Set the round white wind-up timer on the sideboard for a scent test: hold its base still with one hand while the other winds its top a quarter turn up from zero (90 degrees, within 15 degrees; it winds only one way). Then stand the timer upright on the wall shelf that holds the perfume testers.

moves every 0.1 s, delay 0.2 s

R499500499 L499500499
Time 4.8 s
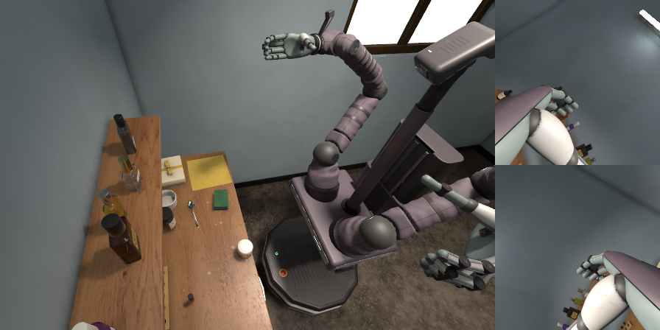C548 R534571427467482407406510532114t515476637i521609641m504609641r487610636l472611618e650634486 L573576293406484531532496595114t515524637i521391641m504391641r487390636l472389618e691631355

hold
Li501500500r500512501l500503502
Li502500500m501500500r501549491l498528508
Li502500500m502500500r502571464l501567494
Li502500500r504560438l505576460
Lr503529451l507546439
Lr502506476l504512453
Lr500501492l502498483
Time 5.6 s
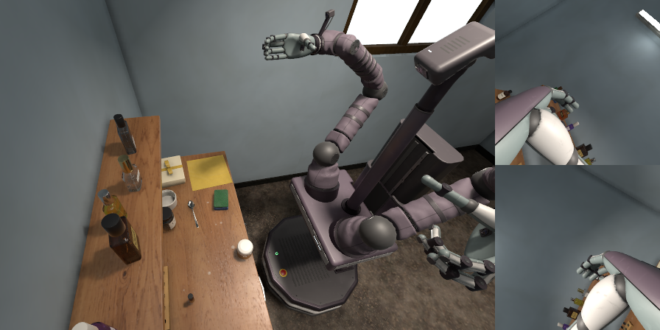C548 R534571427467482407406510532114t515476637i521609641m504609641r487610636l472611618e650634486 L573576293406484531532496594114t515525637i523391641m506391641r490462600l473457611e691631355

Lr500499493l501499495
hold
Ri501500500r500488501l500497502 Ll500499497
Ri502500500m501500500r501451491l498472508
Ri502500500m502500500r502429464l501433494
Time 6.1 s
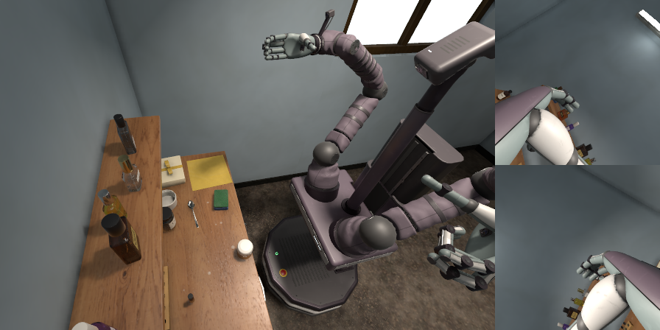C548 R534571427467482407406510532114t515476637i521609641m504609641r487610636l472611618e650634486 L573576293406484531532496595114t515525637i524391641m506391641r491468570l478469564e691631355

Ri502500500m502500500r504440438l505424460
Rr503471451l507454439
Rr502494476l504488453
Rr500499492l502501483
Rt500501500i500499500m500499500r500501493l501501494 Lt500499501i500501500m500501500
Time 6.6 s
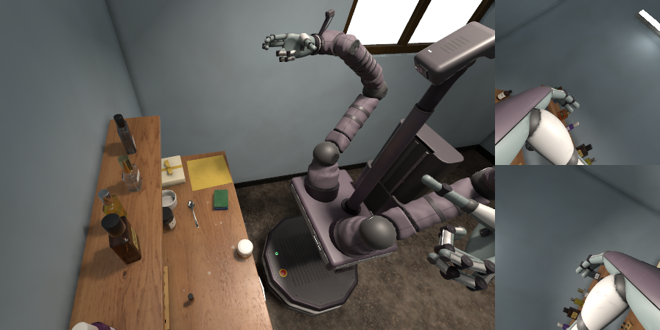C548 R534571427467482407406510532114t515475637i524609641m506609641r491532580l476529584e650634486 L573576293406484531532496594114t515525637i524391641m506391641r492468570l478468563e691631355

R497503498501500500500t500503501m500498500 L496502500500500499500t500496502i500510500m500505500
R495508495502501501500t500513504i499493501m500492500r500500496l500501496 L493506502499501497500t500495502i500505500
R491517490505502503500t500508503i500497500m500497500r500500499l500501499 L486512504498503494500i500504500m500505500
R487526485508503505500t500513504i500494501m500494500r500501497l500501498 L479519506497504491500t500494501i500503500m500505500
R483536479511503507500t500495498i500500499m500501500r500500501l500500501 L472527507497506488500t500497501i500501500m500501500
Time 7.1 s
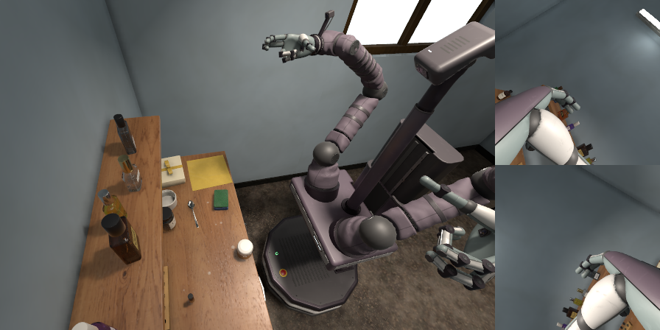C548 R533572427467483407406509532112t515479639i524607641m506606641r491532570l478531562e650634486 L572577294406485532533496594110t515522638i524398641m506395640r492468570l478468563e690631355

R479544475514504507500t500493498 L466533509496507485500t500492502i500504500m500504500r500500499l500500499
R477549471516504507500i500502499 L463537509496509483500t500499500i500501500m500501500r499500500l500501500
R477551469517504507500 L462539509496510483500t500493501i500504500m500505500r500500499l500500499
R478551468517504506500 L462540508496511483500t500488502i499506501m500507500r500500496l500500497
R479551468518503505500 L463542508496512484500t500503499i500499500m501500500r500500501l500499500
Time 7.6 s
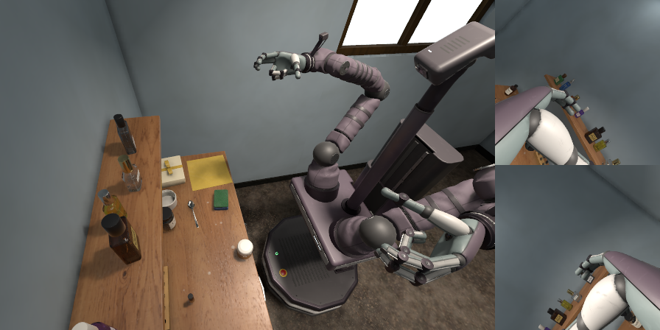C548 R526588418463495407407495537109t515480639i523604640m506604641r491532570l478531563e651632483 L561589298409504540540494591097t515513641i524401641m506400640r491468569l478468562e687627350

R481551468519502503500 L464543507496514485500l500500501
R481551467519501502500 L465545506497515486500m500496500l500500502
R482550466520501501500 L466546505497515487500
R483550465520500499500 L467547504498516489500
R484549464521498498500 L469549503498516490500
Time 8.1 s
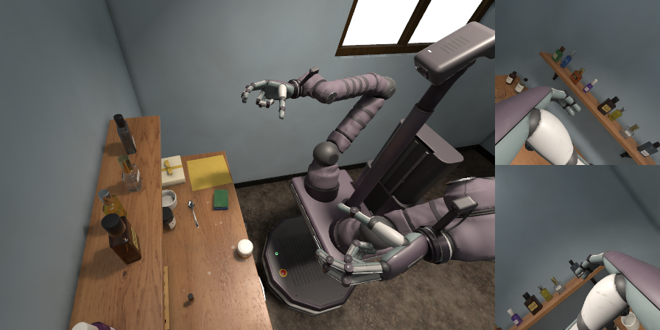C548 R517611404459518411410477537110t515479639i524604640m506605641r491532570l478531563e649624473 L546609302421527556555487583099t515515640i524401641m507401640r491468570l478468562e680620336

R485548464521496496500 L471551503498517491500
R486547464521495496500 L473552503497517492500
R488546465520494494500 L476553504497517493500
R490545466519493494500 L478553504496516495500e469496466
R491543467519492493500 L480554505496515496500
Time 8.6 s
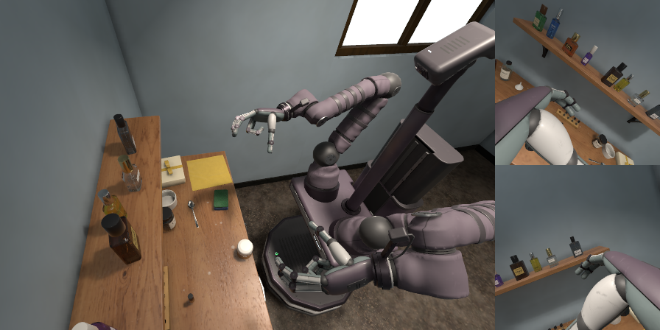C548 R511634389463546419408470526110t515479639i524604640m506605641r491532570l478531563e641613459 L534631304442539572571480568100t515516640i524400641m506401640r491468570l478468562e668615318

R491542468518490492500 L482554506495514498500
R492541468518489491500 L485554507495513498500
R493541470516488491500 L487554509494511499500
R493539471515487492500 L489554511494509500500
R494539474514486492500 L491554512493507501500
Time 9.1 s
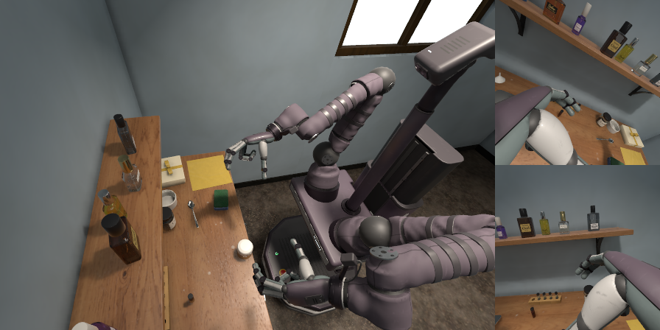C548 R508655375479570432403476505110t515479639i524604640m506605641r491532570l478531563e626605451 L526655306463547580584479551100t515516640i524400641m506401640r491468570l478468562e655614305

R495538476513484492500e437496513 L493554514492506501500
R496536478511484492500e432502521 L494552515491505502500
R496534481509483492500 L496551516491503502500
R496532483506483494500 L497548516491501502500e480499494
R496530486505482495500e424524535 L498545515491500502500e482500493
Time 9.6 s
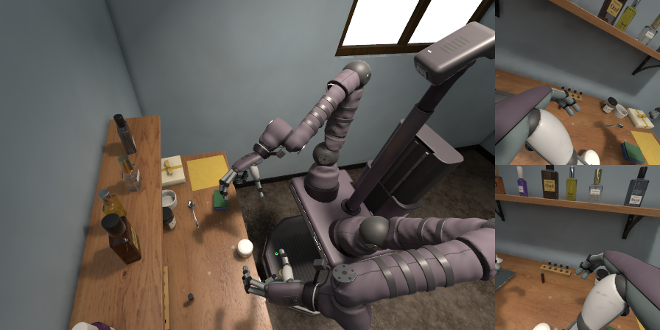C548 R506673364502585447403489480110t515479639i524604640m506605641r491532570l478531563e600601453 L522679311471555579589485543100t515516640i524400641m506401640r491468570l478468562e642612301

R497531487503481496500 L499540515491499502500e484502491
R497531490502480496500 L499537514492499501500e487505489
R498532491501479497500 L500534514492498501500e490509484
R498531492500478498500 L500532514493498501500e492513479
R498528494499479499500 L501529513493498501500
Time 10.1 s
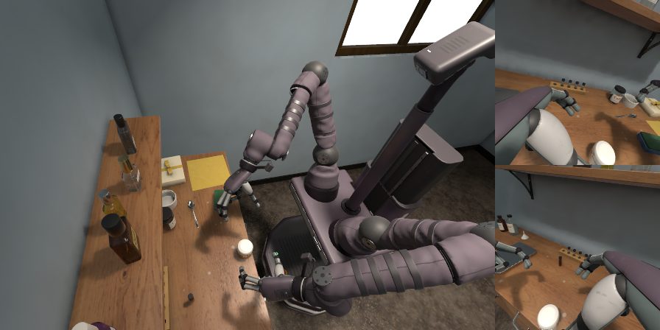C548 R506687358522588458411500454110t515479639i524604640m506605641r491532570l478531563e568612467 L521699317470563571590493544100t515516640i524400641m506401640r491468570l478468562e635612298

R498525496498481499500 L501527513494498501500
R499520498498485500500 L501522511495498501500
R500514498498489500500 L501516508496499501500
R501508499 L501510504497499500500
R501503500499497500500
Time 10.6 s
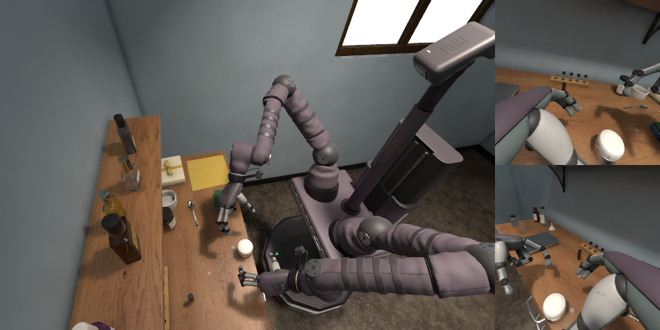C548 R505699355535587466429501429110t515479639i524604640m506605641r491532570l478531563e544632475 L520713322467569564589499546100t515516640i524400641m506401640r491468570l478468562e632618288

hold
hold
hold
hold
hold
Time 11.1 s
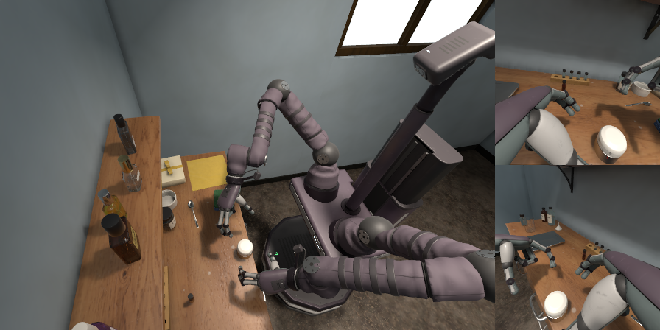C548 R505702355537587467433500425110t515479639i524604640m506605641r491532570l478531563e541636476 L520715323467571562588500547100t515516640i524400641m506401640r491468570l478468562e630620286

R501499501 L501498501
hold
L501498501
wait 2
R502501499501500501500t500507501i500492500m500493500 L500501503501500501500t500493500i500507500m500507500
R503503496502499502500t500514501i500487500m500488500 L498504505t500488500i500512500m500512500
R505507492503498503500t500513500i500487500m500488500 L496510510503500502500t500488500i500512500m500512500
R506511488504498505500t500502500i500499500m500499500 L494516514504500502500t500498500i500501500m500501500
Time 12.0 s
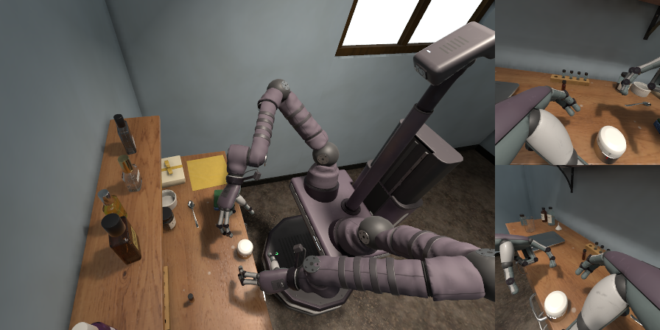C548 R505702355537587467433500425107t515481639i524603640m506603641r491532570l478531563e541636476 L520715323467571562588500547097t515514640i524402641m506402641r491468570l478468562e631620286

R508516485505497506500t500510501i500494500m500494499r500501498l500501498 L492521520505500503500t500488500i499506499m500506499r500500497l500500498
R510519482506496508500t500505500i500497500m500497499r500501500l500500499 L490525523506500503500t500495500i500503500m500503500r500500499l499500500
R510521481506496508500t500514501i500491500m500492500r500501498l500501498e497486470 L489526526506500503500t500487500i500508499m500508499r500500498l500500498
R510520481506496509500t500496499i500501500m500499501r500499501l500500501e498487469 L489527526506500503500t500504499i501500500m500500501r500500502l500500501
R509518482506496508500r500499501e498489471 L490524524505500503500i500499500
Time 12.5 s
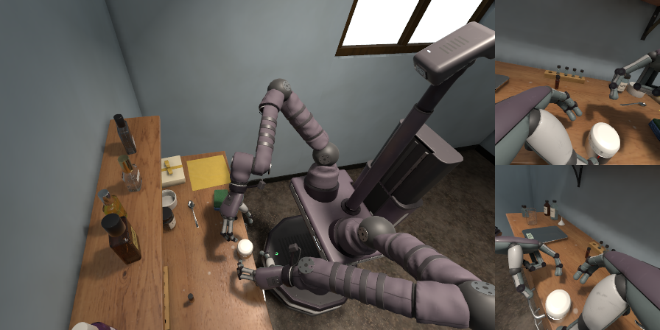C548 R508707350532591474436500423076t515498641i524589640m506590640r491533569l478532561e540631468 L517722330465566567588500547068t515498640i523415640m506415640r491468568l478468561e626634272

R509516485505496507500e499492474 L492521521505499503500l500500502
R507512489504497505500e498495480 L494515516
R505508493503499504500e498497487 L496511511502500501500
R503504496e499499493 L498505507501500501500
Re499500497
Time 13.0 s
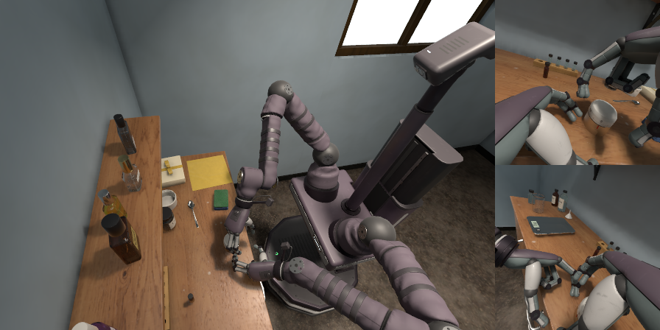C548 R511716343523596484441500419080t515494640i524589640m506589641r491532570l478532562e540627456 L512732339462558572588500547071t515501639i524415640m506415641r491468570l478468563e617658259

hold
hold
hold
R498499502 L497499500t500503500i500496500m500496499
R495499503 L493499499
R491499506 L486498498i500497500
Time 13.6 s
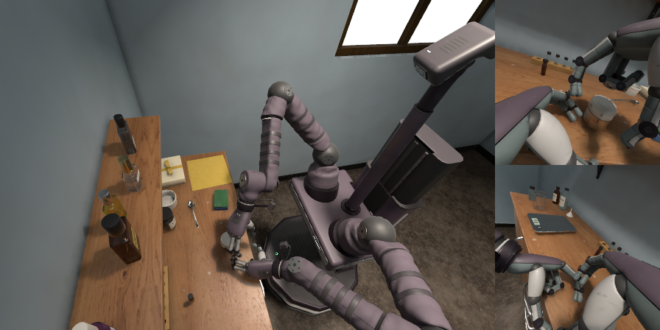C548 R511717342521597485441500419080t515494640i524590640m506589641r491532570l478532562e539627454 L512733341461557572588500547071t515501639i524415640m506415641r491468570l478468563e615661258

R487499508 L480497498m500499500
R483499510 L476497500
R479499511 L474498503
R477500512 L476499509
R478499511 L480500515
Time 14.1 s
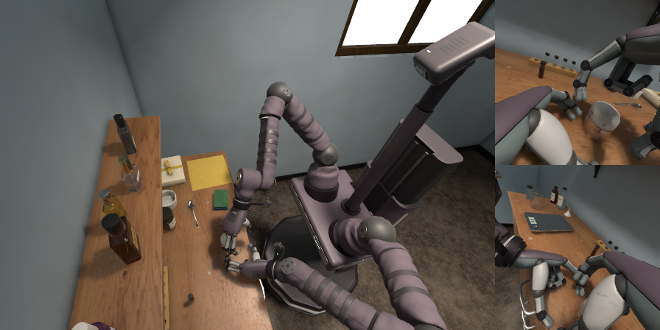C548 R507717344521597485441500419080t515494640i524590640m506589641r491532570l478532562e538628456 L505733340461557572588500547078t515504639i524411640m506411640r491468570l478468563e610660259

R479500511 L485500519e476511503
R482499510 L489501519
R486499508 L493501516
R491499505 L495500511
L498499506
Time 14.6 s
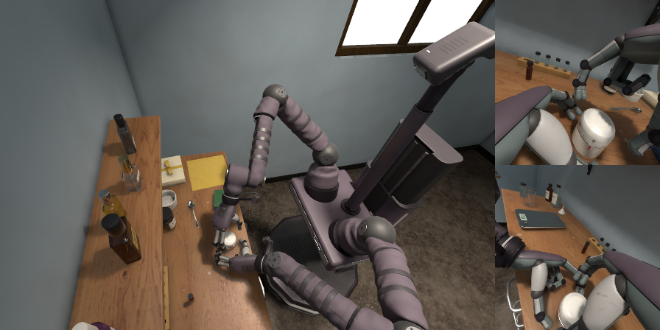C548 R497717349521597485441500419080t515494640i524590640m506589641r491532570l478532562e535633460 L497733346461557572588500547078t515504639i524411640m506411640r491468570l478468563e600663261

R499499501 L499499503
hold
hold
R501499501
Rt500506500i500495500m500495500 Lt500495500i500505500m500505500
